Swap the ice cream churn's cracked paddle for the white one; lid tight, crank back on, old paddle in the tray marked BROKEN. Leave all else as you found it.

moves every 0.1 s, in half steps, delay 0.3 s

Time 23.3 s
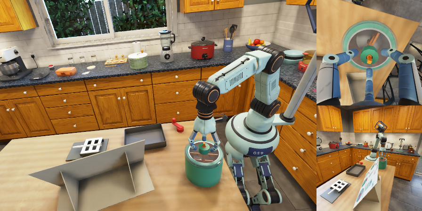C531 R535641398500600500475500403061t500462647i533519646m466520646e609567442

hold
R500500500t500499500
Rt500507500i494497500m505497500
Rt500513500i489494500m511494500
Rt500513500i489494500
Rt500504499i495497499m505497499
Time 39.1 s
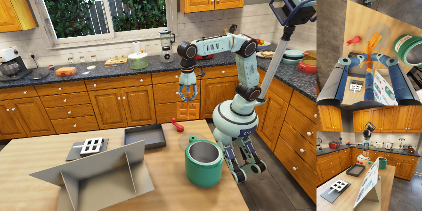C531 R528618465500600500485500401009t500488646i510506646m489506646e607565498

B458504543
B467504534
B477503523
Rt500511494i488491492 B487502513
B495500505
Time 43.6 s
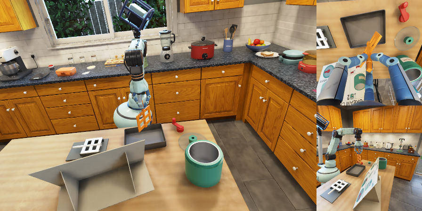C531 R467618454500600500586500449009t500488646i510506646m489506646e463565541

R500500507506488520500
R503506515512476540500
R504526521514464553500
R502546528513456559500
R500564533513450559500
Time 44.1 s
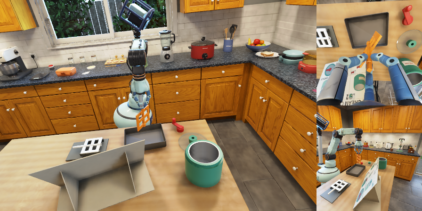C531 R466618456490599503589510455009t500488646i510506646m489506646e464565540

R500576533511448557500
R500578526509454547500
R500574519507462536500
R499558513503474522500
R500540507502484511500
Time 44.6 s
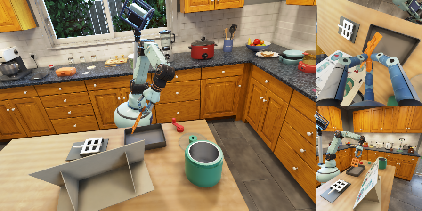C531 R466633463441581498581559496008t500488646i510506646m489506646e474566544

R501522504502492506500
R499510503
hold
R500500500
hold
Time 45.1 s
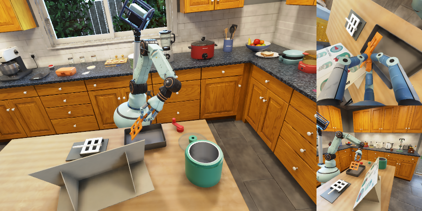C531 R465645465430571489570571512008t500488646i510506646m489506646e478567546

hold
R495522496t501510495i489492493m510494494
R489546495500502500500i490492494m510495495
R482554495t501509495i490493494m509495495
R479552497t501508496m508495496
R493550500t501508496i491493495
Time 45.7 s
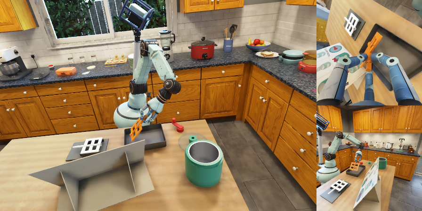C531 R464650464430571489570571511009t500488646i510506646m489506646e479568544

R513548501t501508496i491494495
R526546502t501508496
R528550503
R526552502
R517550501
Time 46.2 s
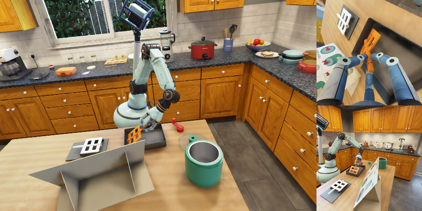C531 R464663464430571489570571511009t500488646i511507647m489507647e482572539

R512540499t501505498
R507532500
R504528499t501504499i489493493m511493493
R503526501t501502500i489495494m510495494
Rt501502500
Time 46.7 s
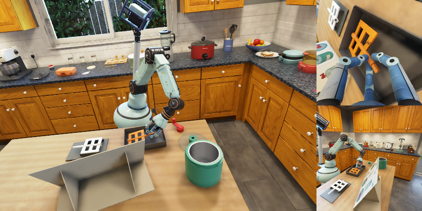C531 R469675464430570489569571511009t500490644i512506647m487508648e486577534

R500504500t501500500i490497495m509496495
Ri489497495m510496495
Rt501499501
Ri492498496m508498496
Rt500500501i497499499m503499499
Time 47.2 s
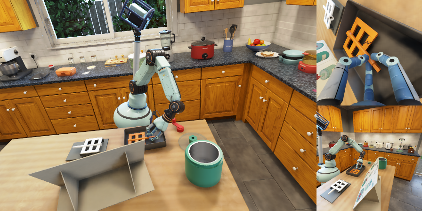C531 R470679464430571489570571511009t500490644i512506647m486507647e487579532

Rt500499500i501501500m499501500
Rt500497500i503502500m497502500
Rt500494500i505503500m496503500
Rt500485501i512508499m490507499
Ri510506500m492505499
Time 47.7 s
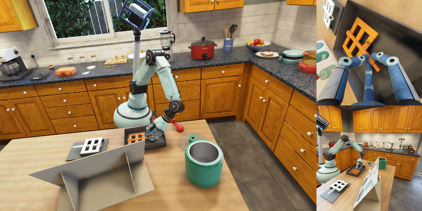C531 R470679464430571489570571511012t500489645i513507647m484508648e487579532

Rt500490501i507505500m495504499
hold
Rt500498501m499502500
R503498501
R506484501
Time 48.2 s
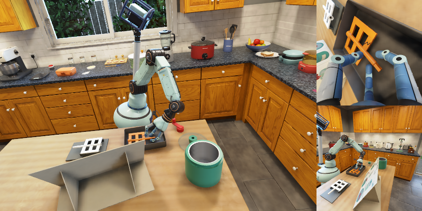C531 R470679464430571489570571511036t500474646i523513647m477512646e487579533

R510466501500502500500
R511448502502506499500
R504436499502512496500
R472444494503532491500m500499500
R436460490505552482500
R404472485506564477500
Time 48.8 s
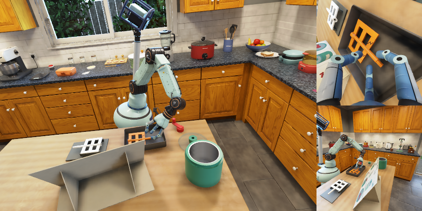C531 R472670465431571492571570509038t500473647i523514647m476514646e485576536

R381478483506568472500
R372484484505564471500
R370488485502560470500
R370490485499556469500
R369494486499552469500
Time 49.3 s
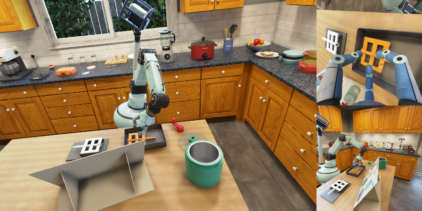C531 R453661463448582524579557476038t500473647i524514647m476513646e472576527

R367498487496550469500
R369500486492548467500
R370500488490546466500
R368504489487546466500
R370508488484544465500
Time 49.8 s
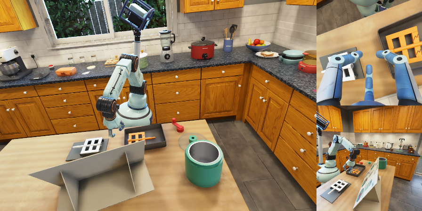C531 R414659459498592539567531432038t500473647i524514647m476513646e438582514

R368510489480544466500
R371514490477542465500
R381518490474540464500
R400522490473536470500
R422524491473532474500
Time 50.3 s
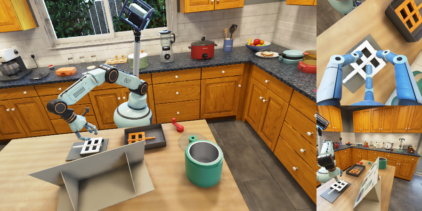C531 R383660456538590521541504409038t500473647i524514647m476513646e409593513

R452524493482522483500
R474524493489512491500
R488518493492506496500
hold
R500502500
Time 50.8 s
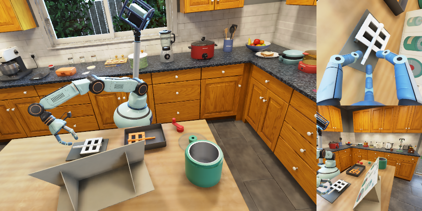C531 R358666453562577485508475403038t500473647i524514647m476513646e384612520

hold
hold
hold
R510518493
R519534490
R522534490
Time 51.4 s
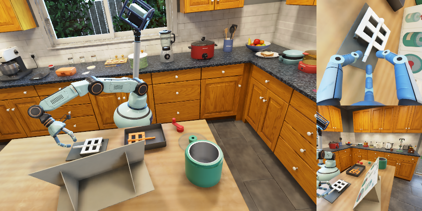C531 R357668452563576482506473404038t500473647i524514647m476513646e383612520

R519524492
R516518495
R512514497
hold
R502502499
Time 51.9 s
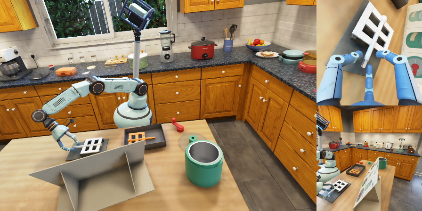C531 R362675450563576482506472404038t500473647i524514647m476513646e386611518

hold
hold
Rt500506500i495497500m504498500
hold
Rt500506500m504498500
Rt500506500i495497500m504498500
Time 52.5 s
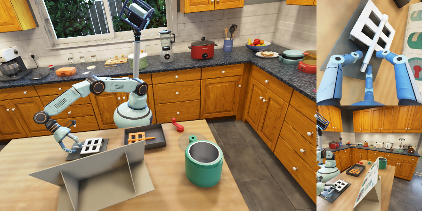C531 R363677450563576482506473404038t500473647i523514647m476513646e387610518

Rt500506500i495497500m504498500
Rt500506500i495497500m504498500
Rt500506499i495497499m504498500
Rt500506499i495497499m504498500
Rt500502499i498498499m501499499
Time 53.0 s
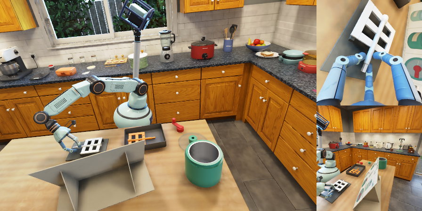C531 R363676450563576482506473404020t500484647i515509647m483510646e387610518

Rt500505498i494496497m505497497
Rt500508496i490493494m509494495
Rt500510495i488492493m511493494
R501496502i489492494
R502482506i492491495
R505464511t500509496
R510448515i495490496m508494496
R514436517
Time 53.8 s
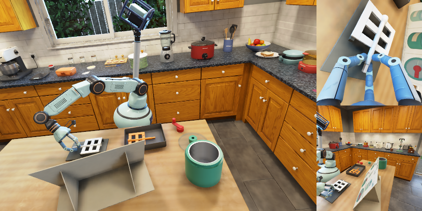C531 R363676450563576482506473404014t500486647i511510646m485509646e387610518

R519430518
R527430518i497492496m505494497
R530432516
R529432515t500510495i496494497m503494498
R525434510
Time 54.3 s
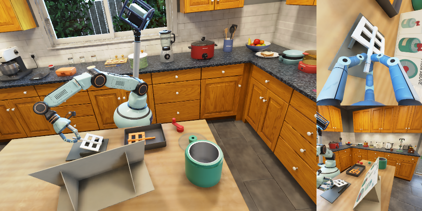C531 R367660454563576482506472404010t500486647i510506645m489508645e393596523

R522444507i495499498m504493497
R512468504
hold
hold
hold
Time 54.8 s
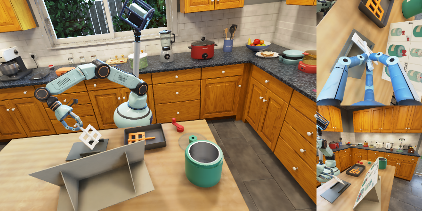C531 R374643457562576482506472404009t500488646i511503645m487508645e399586527

R518472498501488512500t500510495i494497497m507491495
R540446495501474523500t500513492i490495494m511489492
R573438490500460536500i489495494m511488492
R599446487500452543500
R614454487497450545500t500513493i490496495
